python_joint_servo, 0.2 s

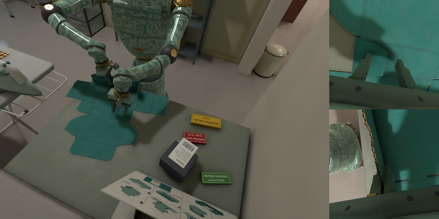R joints 97 28 -104 102 108 -79 5, 472 -72 812, -2 14 -99, 100 3 -1, 2. L joints 72 2 -49 52 76 -103 69, 654 50 805, 16 -15 -98, 1 -99 15, 51. Torso joints 250. Base. Camera 1140 346 1532, -61 -8 -79, -22 97 6
right.servo_j([1.692, 0.486, -1.821, 1.780, 1.885, -1.387, 0.093])
right.gripper.move(0.002)
left.servo_j([1.261, 0.035, -0.856, 0.899, 1.332, -1.793, 1.197])
left.gripper.move(0.051)
torso.move(0.250)
base.move(0.000, 0.000, 0.000)

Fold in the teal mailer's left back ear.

right.servo_j([1.686, 0.487, -1.820, 1.778, 1.882, -1.382, 0.082])
right.gripper.move(0.000)
left.servo_j([1.254, 0.058, -0.835, 0.943, 1.378, -1.835, 1.220])
left.gripper.move(0.045)
